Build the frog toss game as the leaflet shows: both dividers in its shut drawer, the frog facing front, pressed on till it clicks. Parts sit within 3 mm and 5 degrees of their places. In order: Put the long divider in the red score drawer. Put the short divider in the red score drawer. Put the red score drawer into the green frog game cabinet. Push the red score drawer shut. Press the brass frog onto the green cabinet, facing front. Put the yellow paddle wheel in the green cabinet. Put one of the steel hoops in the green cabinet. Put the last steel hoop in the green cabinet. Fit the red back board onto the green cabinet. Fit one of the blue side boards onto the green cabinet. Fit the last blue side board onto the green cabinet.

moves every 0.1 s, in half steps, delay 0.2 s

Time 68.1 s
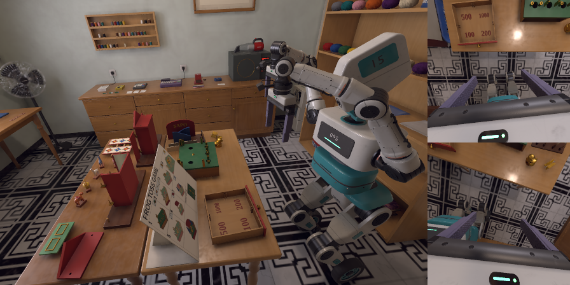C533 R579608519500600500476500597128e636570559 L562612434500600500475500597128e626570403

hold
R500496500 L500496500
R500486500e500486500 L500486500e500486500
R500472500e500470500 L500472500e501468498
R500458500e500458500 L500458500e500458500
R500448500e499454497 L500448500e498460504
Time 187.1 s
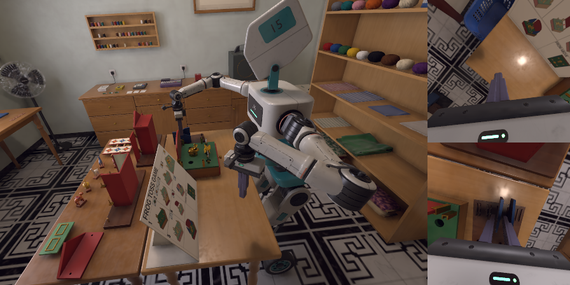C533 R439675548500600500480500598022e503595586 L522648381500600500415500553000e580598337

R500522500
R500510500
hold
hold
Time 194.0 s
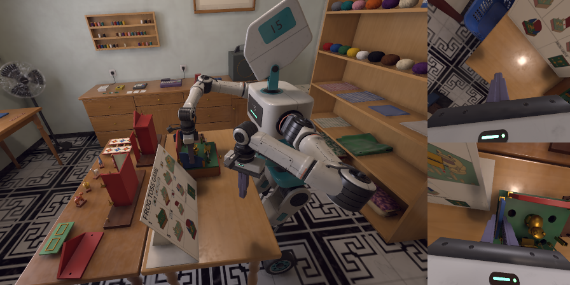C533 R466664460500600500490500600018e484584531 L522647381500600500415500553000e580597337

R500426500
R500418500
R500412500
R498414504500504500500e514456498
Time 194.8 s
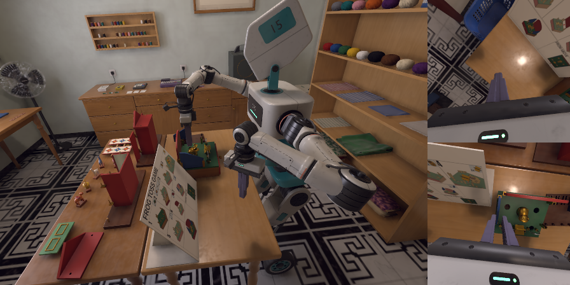C533 R465634462500600500499500600018e489570535 L522647381500600500415500553000e580597337

R477496578501568498500
R476508588500578500500
R475512595500584500500e519492573
R473512594500584500500
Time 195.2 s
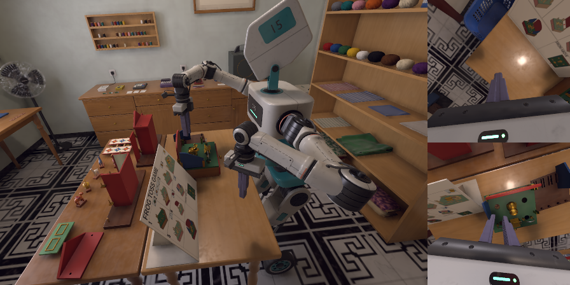C533 R461631477500600500543500590022e491568548 L522647381500600500415500553000e580597337

R473512594500584500500
R474512597501584498500
R474512597501586498500
R473512594502586501500
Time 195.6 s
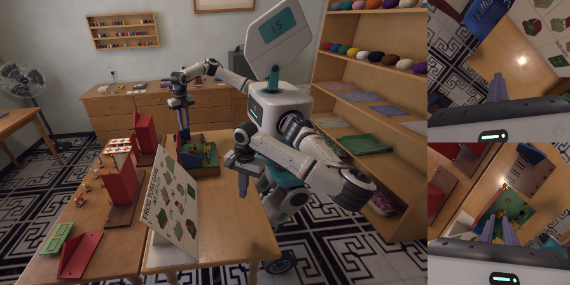C533 R454634501500600499592500540022e496568563 L522647381500600500415500553000e580597337

R473512594502584501500e528502547
R472512596500584500500e526502542
R472510596500584500500
R472512596502584501500
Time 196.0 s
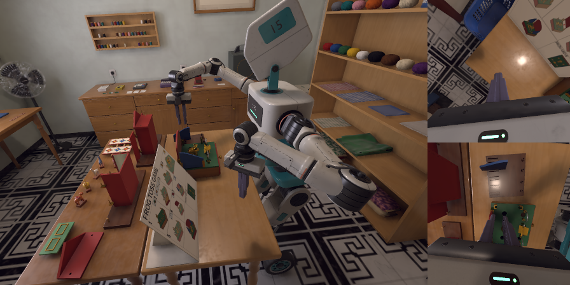C533 R449636519500600499599500484022e502569574 L522647381500600500415500553000e580597337

R473512594502584501500
R475512590500582500500
R477516585500576500500
R480522575503566499500e509506513
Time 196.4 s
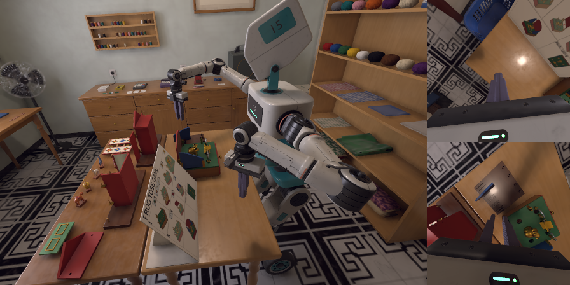C533 R442639539500600499570500428022e506572582 L522647381500600500415500553000e580597337

R481534560503554499500e504510509
R485546544502540501500e500528513
R492560529500526500500e499536515
R495566518500514500500
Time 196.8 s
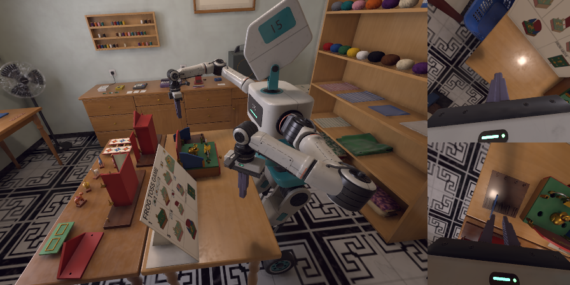C533 R438646555500600500527500404022e507576585 L522647381500600500415500553000e580597337

R498562508502506501500
R499552502
R500530500
R500510500
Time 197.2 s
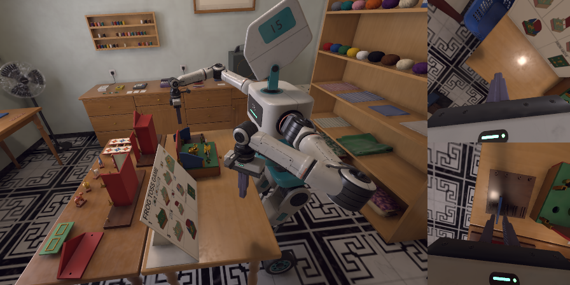C533 R437658558500600500520500402022e506582586 L522647381500600500415500553000e580597337

hold
hold
hold
R500520500
R500542500
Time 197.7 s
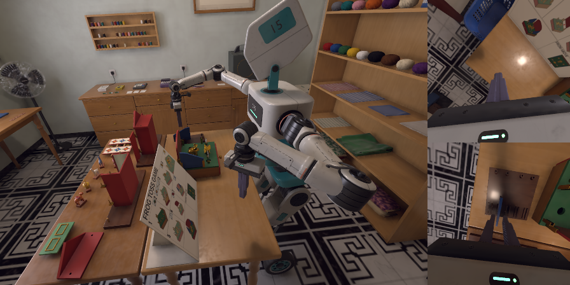C533 R437661558500600500520500402022e506582586 L522647381500600500415500553000e580597337

R500552500
R498550499
R500548500
R500546500
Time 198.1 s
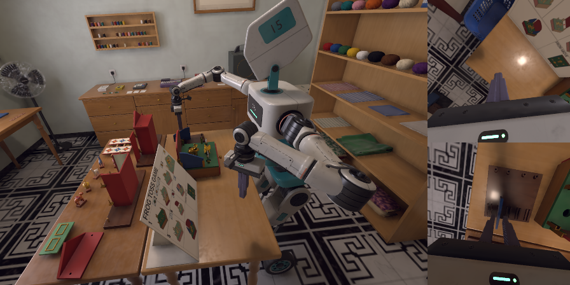C533 R437669558500600500520500402022e504586586 L522647381500600500415500553000e580597337

R500542500
R500538500500500500478
R500524500
hold
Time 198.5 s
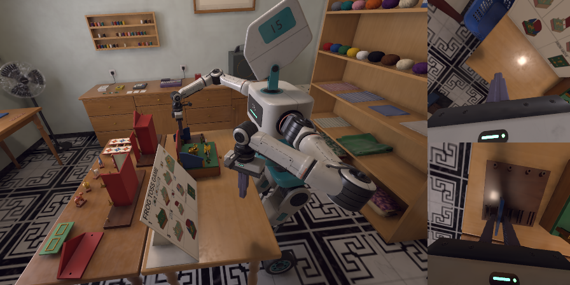C533 R437679558500600500520500402022e503590585 L522647381500600500415500553000e580597337

hold
R500500500
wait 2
R500474500
R501450498500494500500
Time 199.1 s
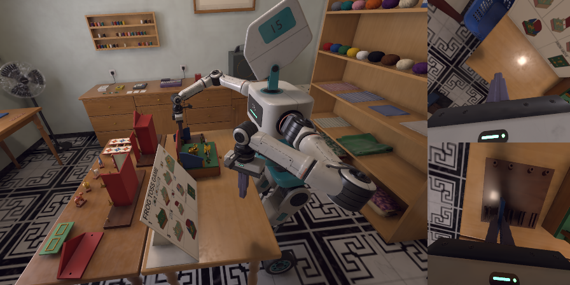C533 R437681558500600500520500402007e503590585 L522647381500600500415500553000e580597337

R504440491500480500500
R509444482500466500500
R514452476500450500500
R517462471500438500500
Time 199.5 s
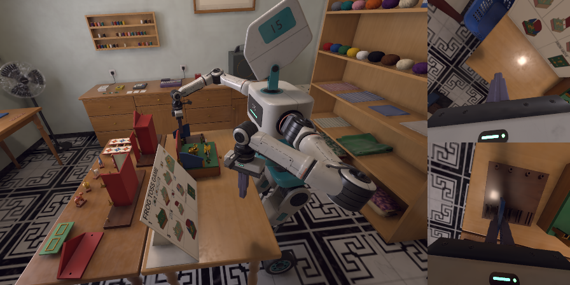C533 R438671556500600500530500405007e505586587 L522647381500600500415500553000e580597337

R519470467501428498500
R521472463501422498500
R520472461500418500500
R522474462498418499500e500486496
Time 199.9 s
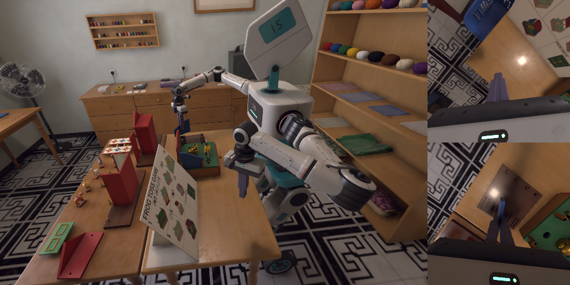C533 R442663550500600501572501430007e506584587 L522647381500600500415500553000e580597337

R522474462499416497500
R522474462500416500500
R522474460500416500500
R522474462500418500500
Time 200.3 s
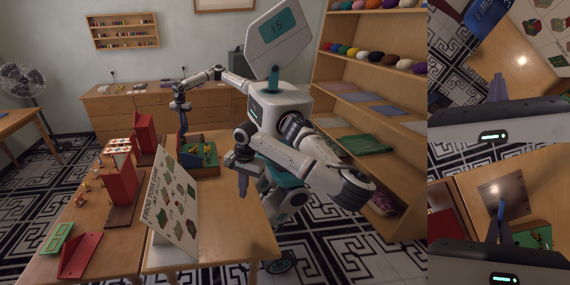C533 R446657541500600500599500486007e506582586 L522647381500600500415500553000e580597337

R522474462501418498500
R522474462500416500500e493486487
R522474460500416500500e495484488
R522474460500416500500e493488487
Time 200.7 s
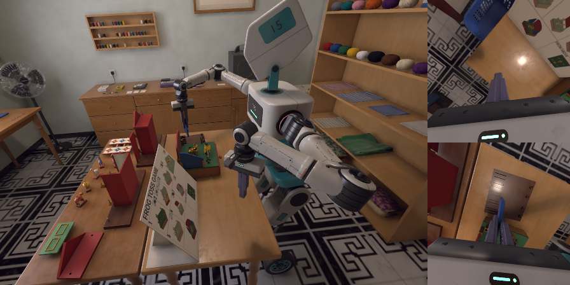C533 R451651533500600500588500547007e505580585 L522647381500600500415500553000e580597337

R522474462500418500500
R519476462500420500500
R520482465501426498500
R518492469501434498500
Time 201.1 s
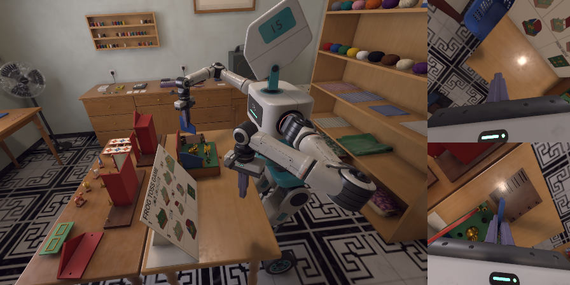C533 R456646524499600500544500590007e504578582 L522647381500600500415500553000e580597337

R514506476498446499500
R510522480498458499500e494504495
R506536487500474500500
R503542495500488500500
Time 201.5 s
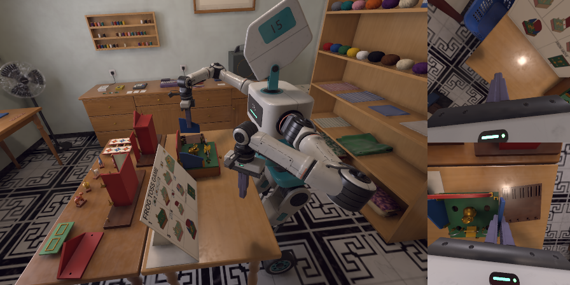C533 R460645518500600500499500600007e502579580 L522647381500600500415500553000e580597337

R500528500
R500510500
hold
hold
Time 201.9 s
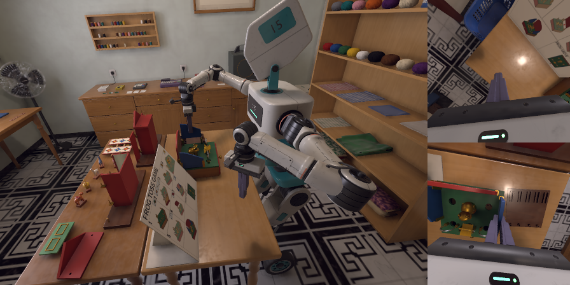C533 R460652517500600500490500599007e501581580 L522647381500600500415500553000e580597337

hold
R502502501
R502506501
R502512501
R500514500
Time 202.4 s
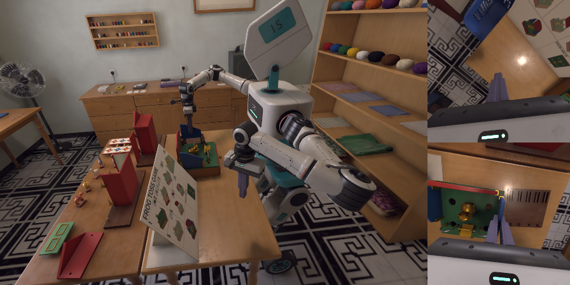C533 R460653517500600500490500600007e501581580 L522647381500600500415500553000e580597337

R500512500
R500510500
R500506500
hold
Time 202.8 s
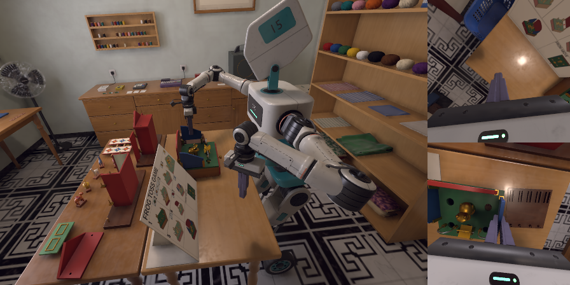C533 R460656517500600500490500600007e501582581 L522647381500600500415500553000e580597337

hold
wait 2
R500516500
R500534500
R500540500
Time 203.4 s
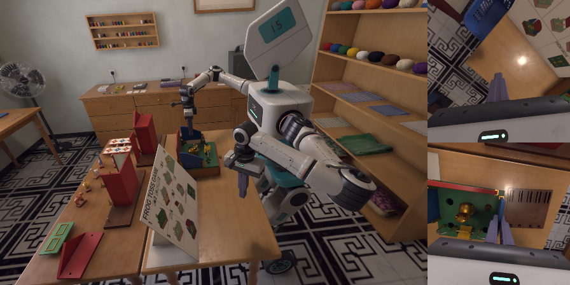C533 R461658517500600500490500600007e501583581 L522647381500600500415500553000e580597337

R500534500499500502511
R501522498
R500508500500500500500
hold
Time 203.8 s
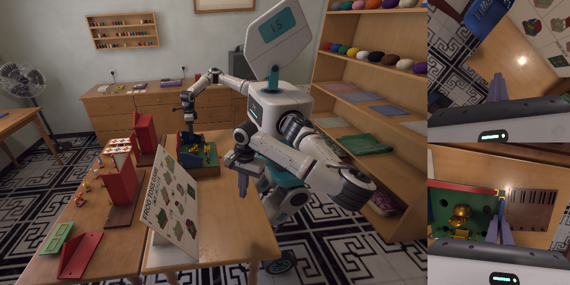C533 R461664517499600500490500600007e500586581 L522647381500600500415500553000e580597337

R500502500
hold
hold
hold
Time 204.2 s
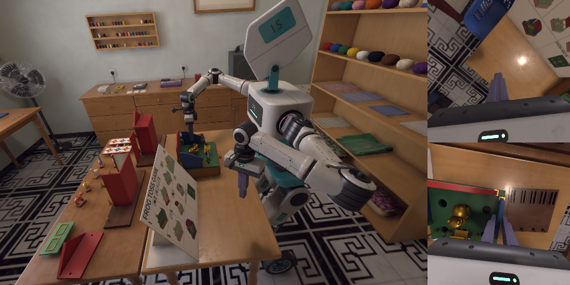C533 R461664517500600500490500600018e500586581 L522647381500600500415500553000e580597337

hold
R500474500
R500446500e507474499
R500426500e508466497
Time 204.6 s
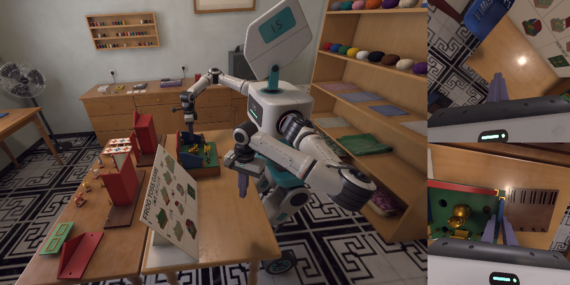C533 R460661517500600499490501600018e500585581 L522647381500600500415500553000e580597337

R503418499e508466497
R509416500
R523420503500500500540
R554434505500500500540
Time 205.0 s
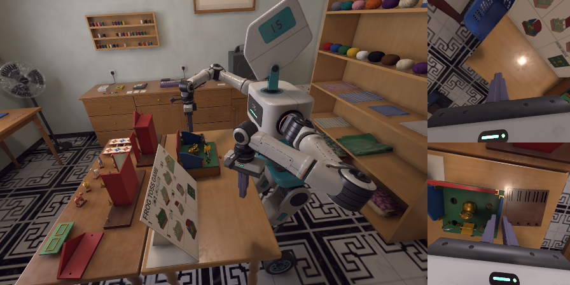C533 R461645517499600499490500600018e502578581 L522647381500600500415500553000e580597337

R581450507500500500540
R594460509501500498540e540482531
R596466510501500498533
R580474506
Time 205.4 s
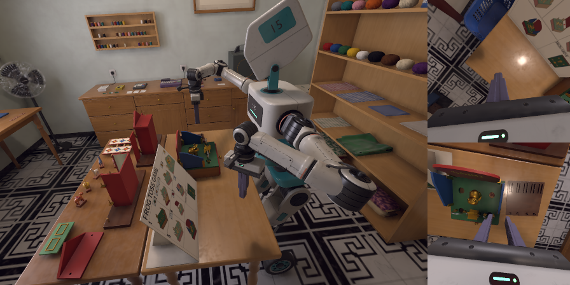C533 R479632519499600500490500600058e509574586 L522647381500600500415500553000e580597337

R558482505
R532492503
hold
hold
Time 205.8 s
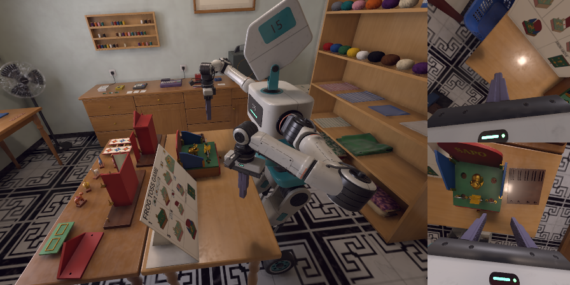C533 R490629520499600500490500600070e514573590 L522647381500600500415500553000e580597337

hold
hold
L500500500500500500540
L500500500500500500540
L500500500500500500540
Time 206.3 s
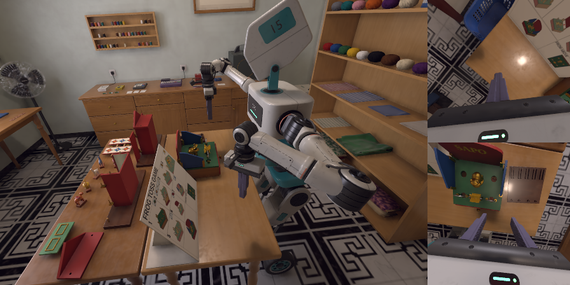C533 R490629520499600500490500600070e514573590 L522647381500600500415500553000e580597337

L500500500500500500540
L500500500500500500540
L500500500500500500540
L500500500500500500539
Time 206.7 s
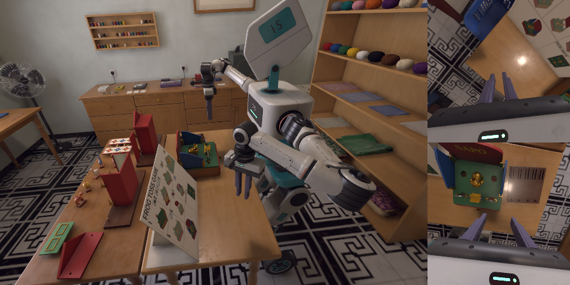C533 R490629520499600500490500600070e514573590 L522647381500600500415500553043e580597337

hold
hold
hold
hold
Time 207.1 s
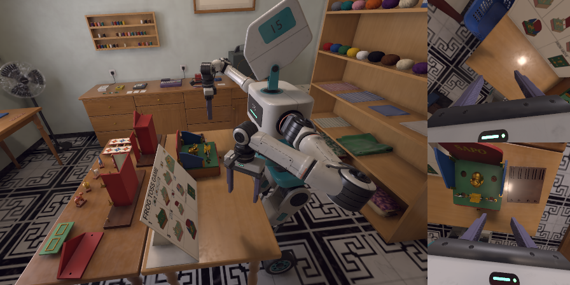C533 R490629520499600500490500600070e514573590 L522647381500600500415500553090e580597337

hold
hold
hold
hold
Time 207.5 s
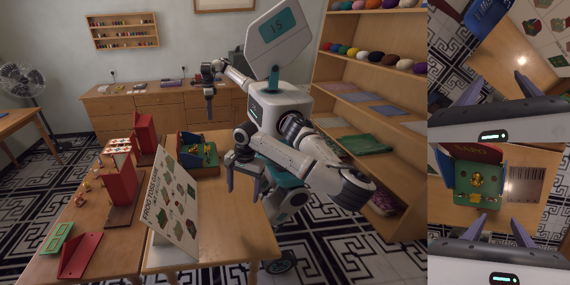C533 R490629520499600500490500600070e514573590 L522647381500600500415500553090e580597337

hold
hold
